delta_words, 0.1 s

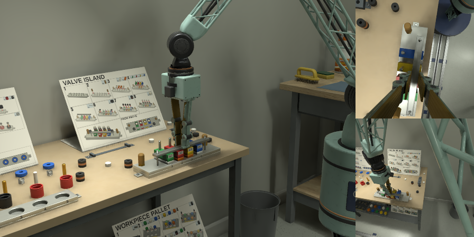R 6 533 1524, 0 100 -1, 65 -1 -76, 21. Base. Camera 621, -1 28 96, 100 2 0

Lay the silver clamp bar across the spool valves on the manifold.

R tipaway 0 open 23
